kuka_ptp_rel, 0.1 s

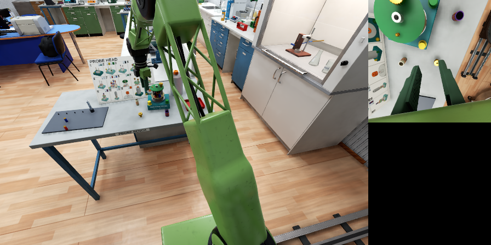R joints -15 37 90 0 53 80, 877 218 179, 0 0 -100, -90 -43 0, 33. Torso joints 633. Base. Camera 21 176 679, 71 -16 -69, -22 -97 0

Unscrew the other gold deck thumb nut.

PTP_REL {A1 0.67, A2 0.28, A3 -0.62, A4 0.00, A5 0.35, A6 7.32}
